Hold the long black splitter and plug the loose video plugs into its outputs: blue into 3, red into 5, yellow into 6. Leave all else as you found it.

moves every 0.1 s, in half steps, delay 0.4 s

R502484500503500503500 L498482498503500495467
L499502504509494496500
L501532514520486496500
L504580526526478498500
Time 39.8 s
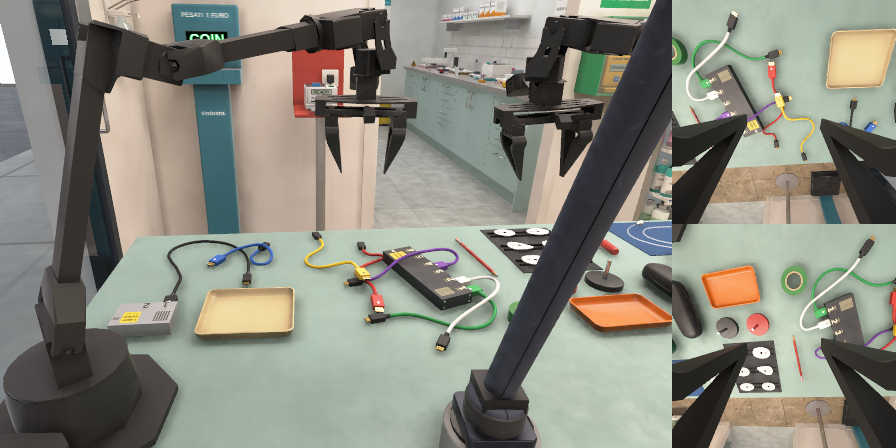C523 R579554418501600499400501497066 L509553420499600499400499498066

L506624536531474503500
L508644543532472505500
L510652547532472507500
L509644541528474508500
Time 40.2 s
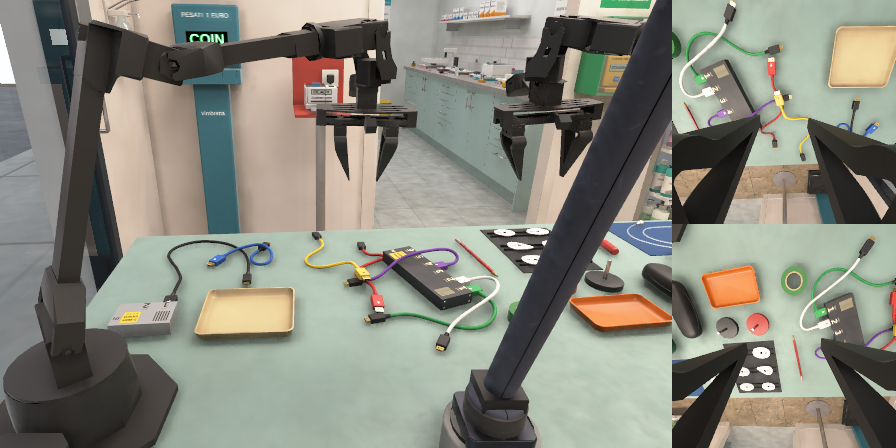C523 R579554418501600499400501497066 L509559421498600502400498493038

L507616531525480509500
L504578518518488506500
L502542510
hold
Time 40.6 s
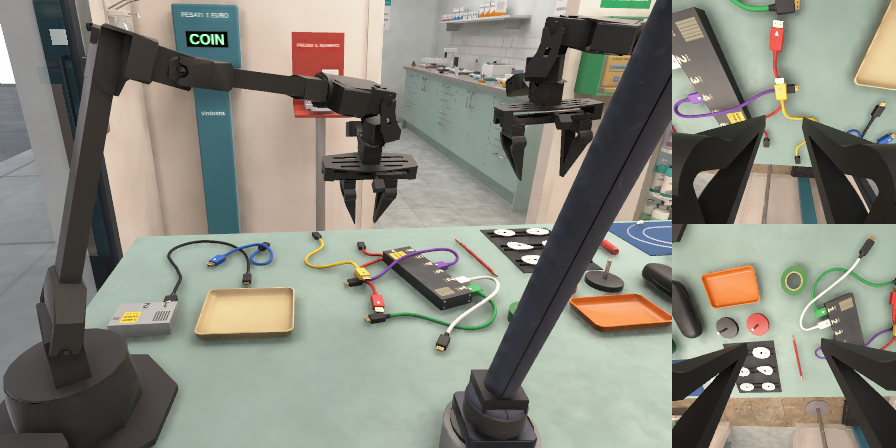C523 R579554418501600499400501497066 L510581428493598518403497477033

hold
L503500503502498500500
L500514510502494500500
L500532518502490500500
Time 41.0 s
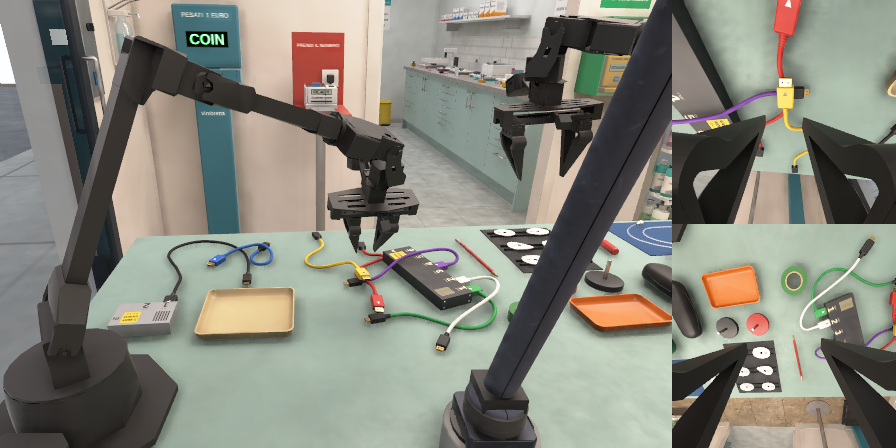C523 R579554418501600499400501497066 L511594431488596525405496469033

L496550519500488502500
L491562516498488502500
L492554510
L495538507
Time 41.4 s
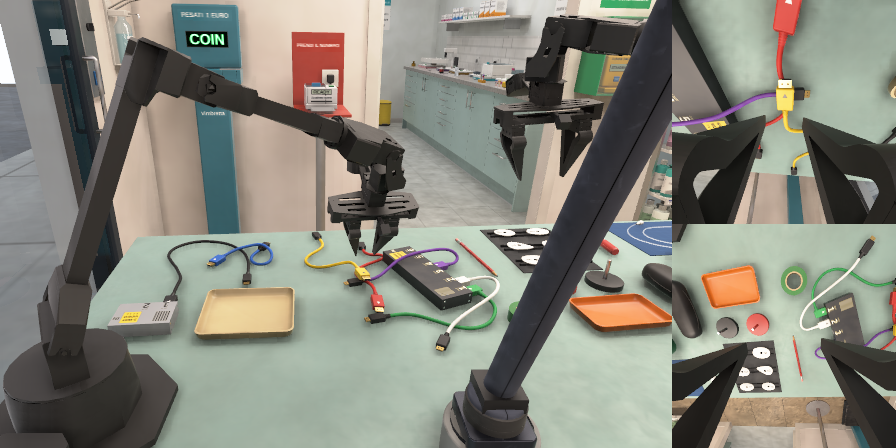C523 R579554418501600499400501497066 L511596431487596525405496468033

L497522503
hold
hold
hold
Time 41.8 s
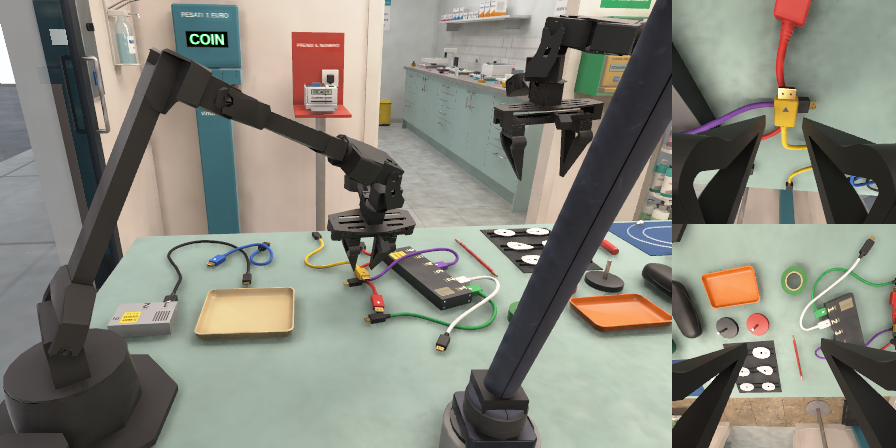C523 R579554418501600499400501497066 L510605433484596523407494463033

L501496504502500500467
hold
hold
hold
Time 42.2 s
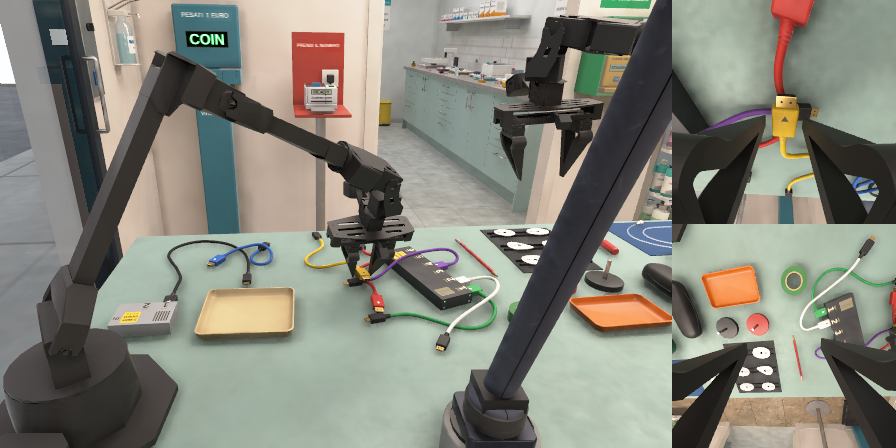C523 R579554418501600499400501497066 L509607433484596523407494463033

hold
hold
L506436507505500495500
L508378508506500490500
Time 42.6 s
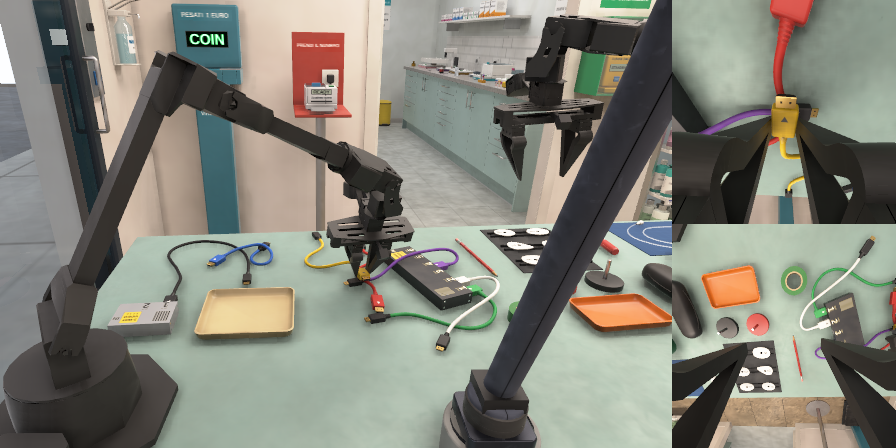C523 R579554418501600499400501497066 L509607433484596523407494463019

L508324508
L508280508509502486500
L501270504510504488500
L493274497510506490500
L493278487508510490500
L493282477508514490500
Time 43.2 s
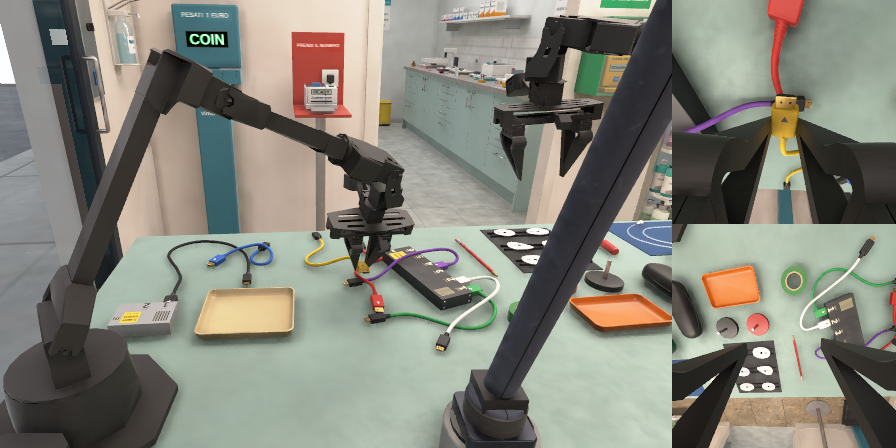C523 R579554418501600499400501497066 L509600433483596522407492463019

L495288466508518490500
L494302462508520492500
L497342468507520494500
L501388475503516497500
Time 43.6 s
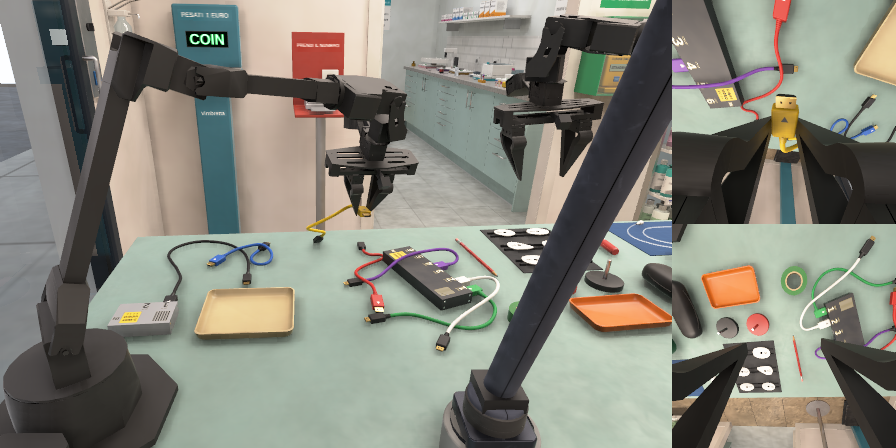C523 R579554418501600499400501497066 L509573433485596523406493466019

hold
hold
hold
hold
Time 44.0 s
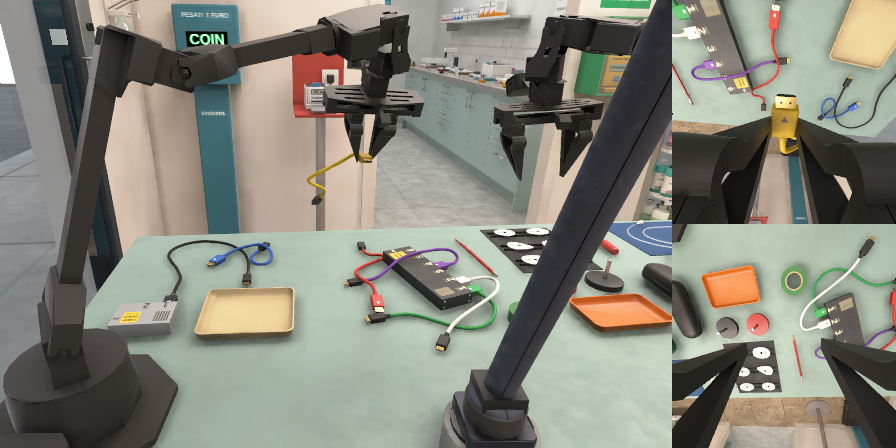C523 R579554418501600499400501498066 L509549429487596525403493475019

hold
hold
hold
hold
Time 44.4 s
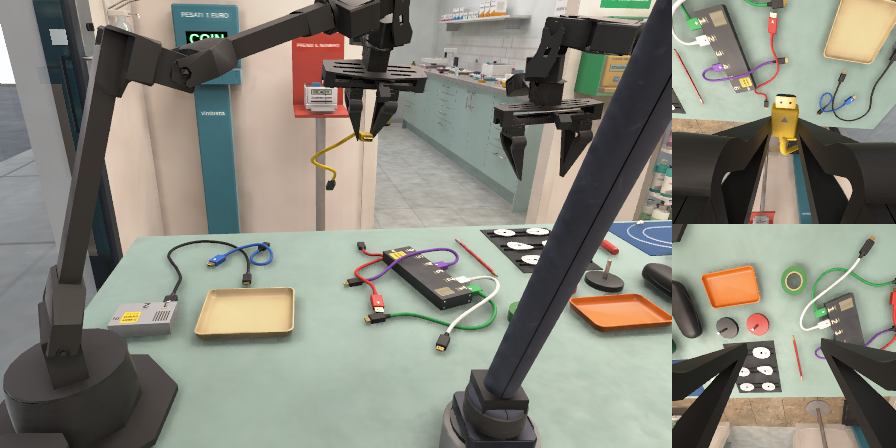C523 R579554418501600499400501498066 L509542427488596525402493479019

hold
hold
hold
hold
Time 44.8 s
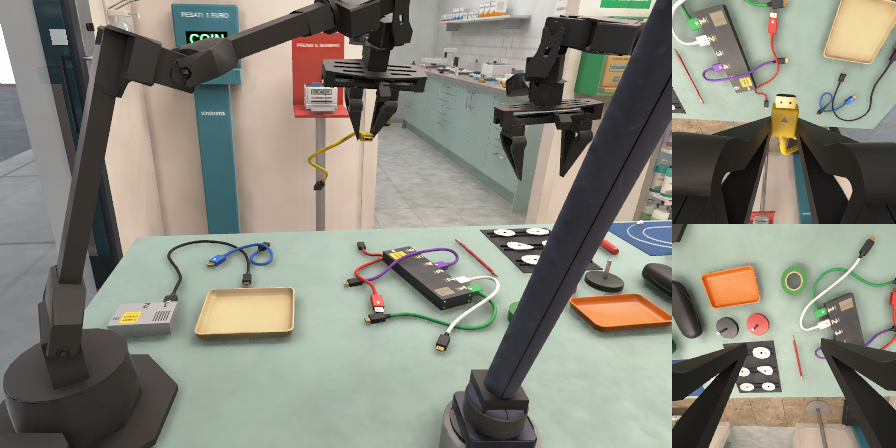C523 R579554418501600499400501498066 L509542427488596525402494479019

hold
hold
hold
hold
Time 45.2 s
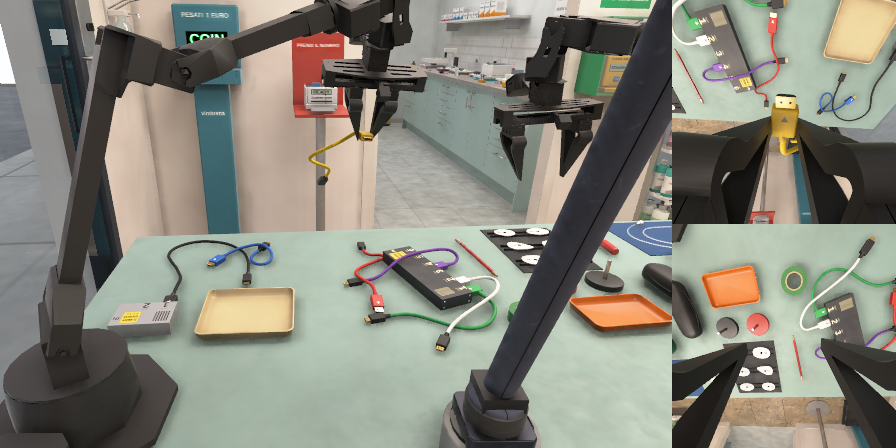C523 R579554418501600499400501498066 L509542427488596525402494479019

hold
hold
hold
hold
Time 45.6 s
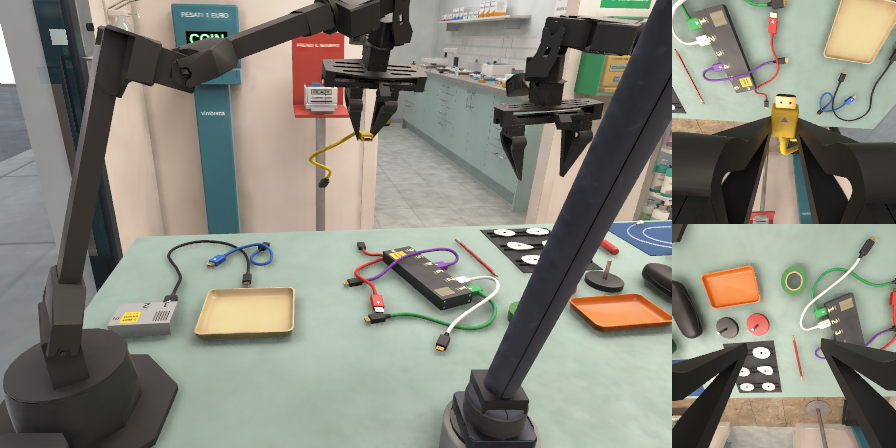C523 R579554418501600499400501498066 L509542427488596525402494479019

hold
L510484479509524494500
L521486456514550489500
L535488435519576485500
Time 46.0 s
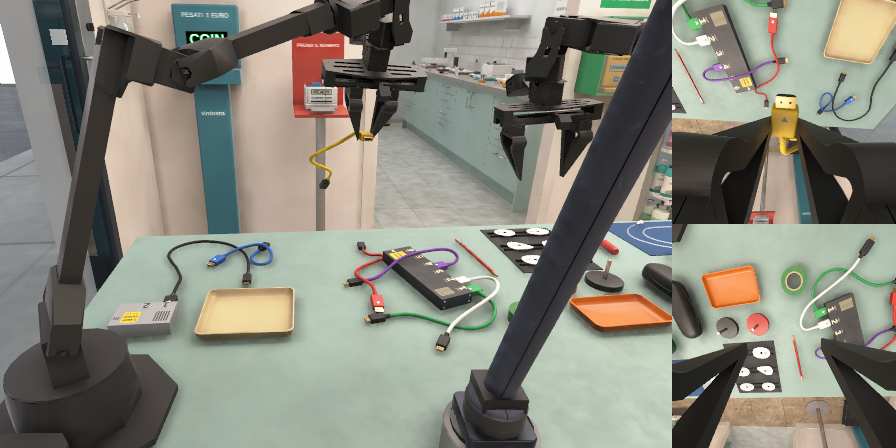C523 R579554418501600499400501498066 L509542427488596525402494479019

L544482421522590481500
L551488417523596483500
L559498417521600483500
L566504418517600484500
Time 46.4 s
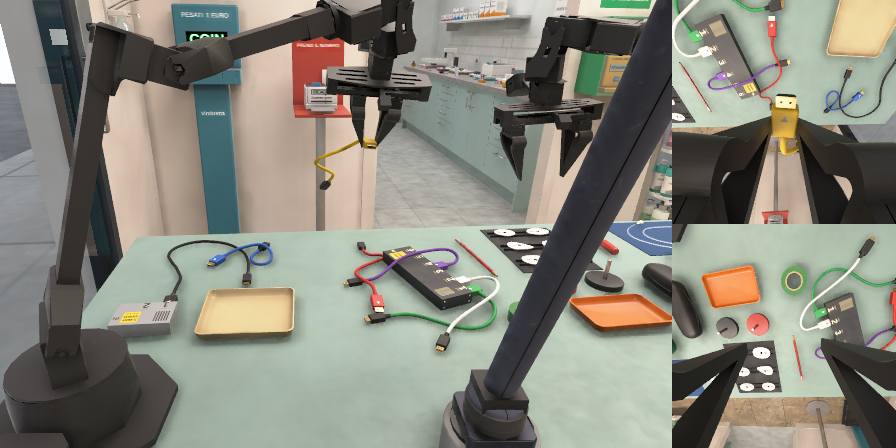C523 R579554418501600499400501498066 L511545424492596528400493493019

L572508416515602484500
L579524415511602487500
L585540413508600490500
L594546417506598490500
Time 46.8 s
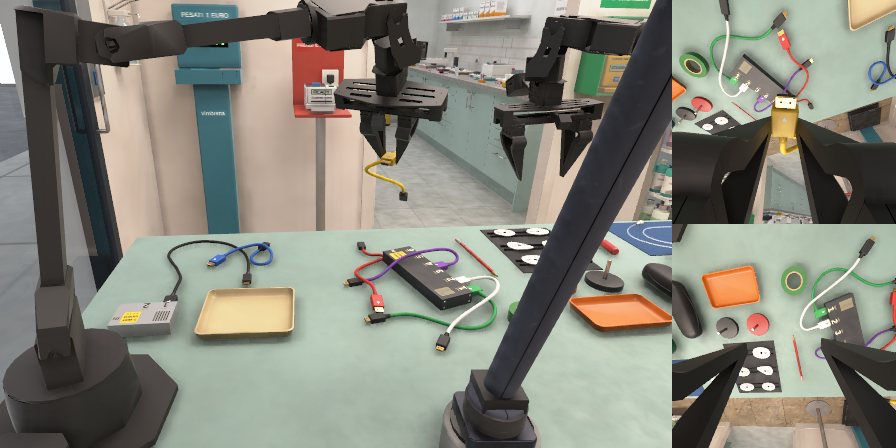C523 R579554418501600499400501498066 L520549413514593534410497543019

L602552426505594493500
L608574433502590500500
L610590441499584506500
L608600453500576508500
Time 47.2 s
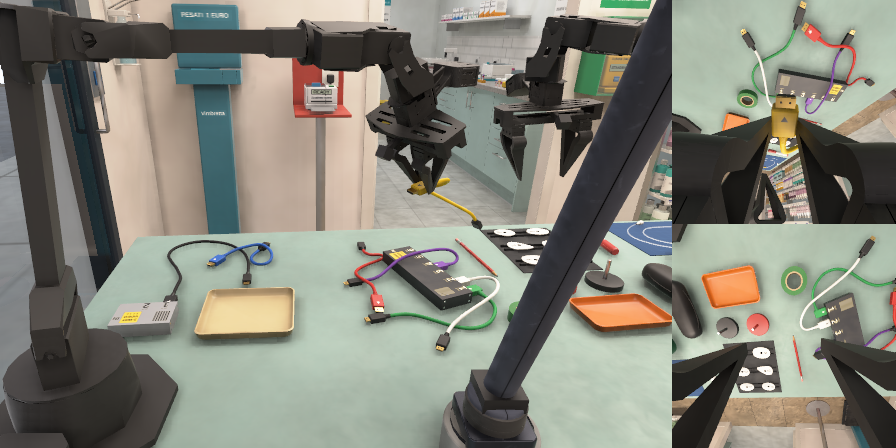C523 R579554418501600499400501498066 L532556400534591525447497585019

L604612469500566510500
L593624483500560510500
L580632499500554510500
L564632510502554508500
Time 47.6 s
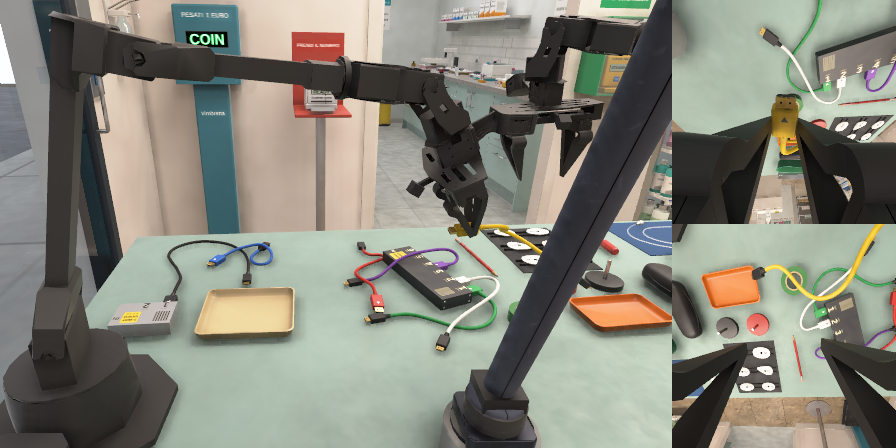C523 R579554418501600499400501498066 L548569390540591507494495600019

L549626520501554504500
L536604523500548500500
L525578521500540498500
L520546514501526496500
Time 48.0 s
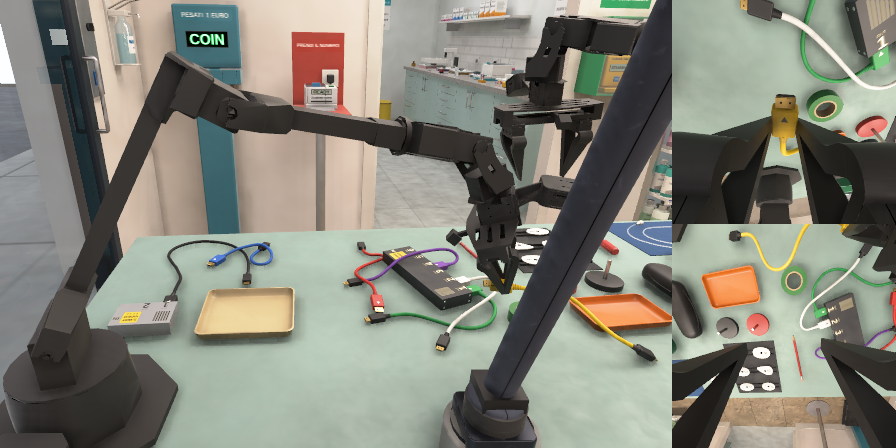C523 R579554418501600499400501498066 L561589387533594494527496596019

L516520509501516496500
L513502505
hold
L509492502501502496500
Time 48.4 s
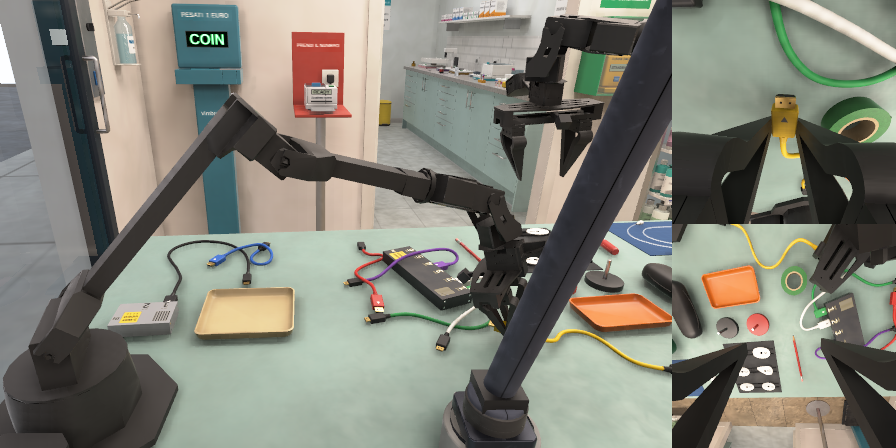C523 R579554418501600499400501498066 L565608389528595487552497586019

L507494503
hold
hold
L507496503
L505498503502500498511
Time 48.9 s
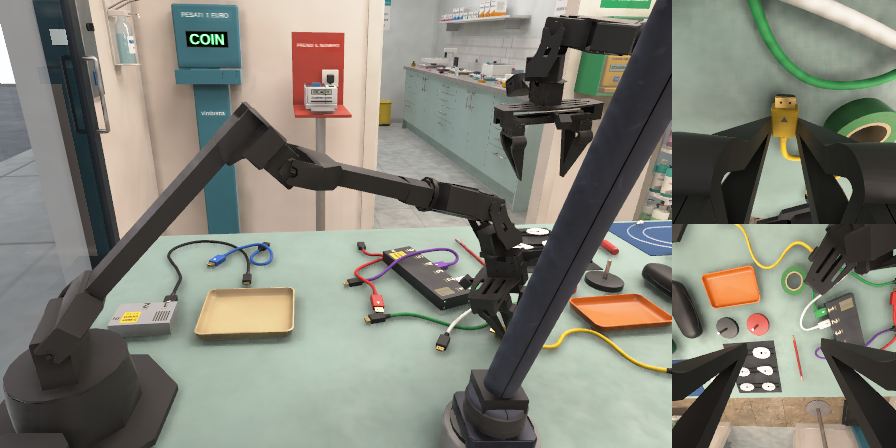C523 R579554418501600499400501498066 L566610390528595485556496583019

hold
L504500499
hold
hold
hold
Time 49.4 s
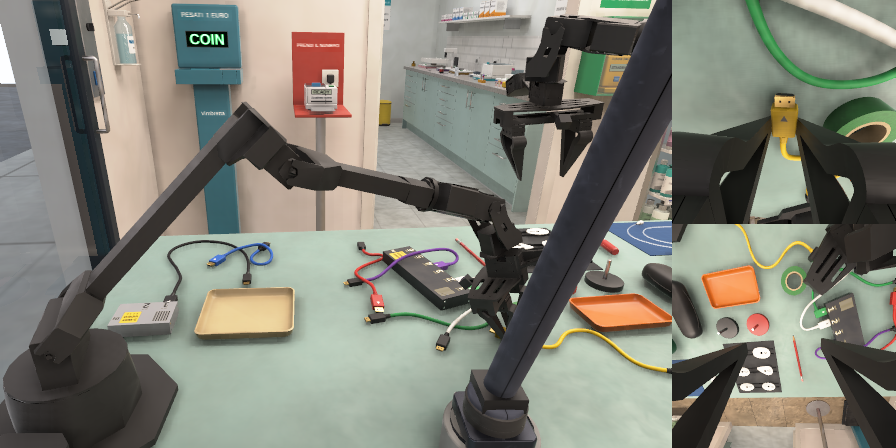C523 R579554418501600499400501498066 L566610390529595486556496583024

L497450505503498495503
L489402515505494493500
L461368525505484493500
L433342541506470488500
L402344557505456487500
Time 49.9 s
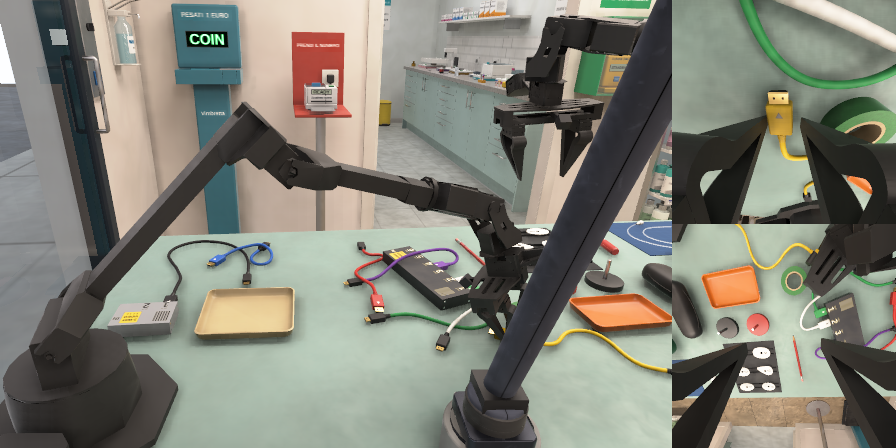C523 R579554418501600499400501498066 L567610391529595486555495583029

L374368569504446489500
L351400578504440489500
L341426585504438491500
L336446584504438491500
